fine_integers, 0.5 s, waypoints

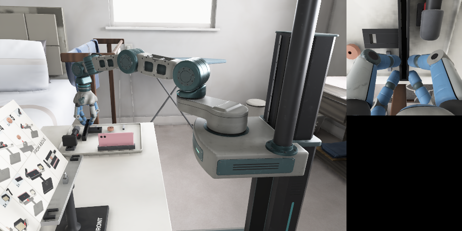R 638 -407 53, 0 0 -100, 75 -66 0, 25, tips 0 -22 156, 21 0 157, 0 22 156, -22 0 157. Base. Camera 324 803 533, -9 -93 -35, -100 9 2
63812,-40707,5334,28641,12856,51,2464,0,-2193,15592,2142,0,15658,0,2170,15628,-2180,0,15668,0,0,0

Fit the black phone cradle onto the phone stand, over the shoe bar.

63736,-40700,4085,28650,12851,44,993,0,-1017,15040,72,0,14566,0,154,14576,-75,0,14567,4,0,2
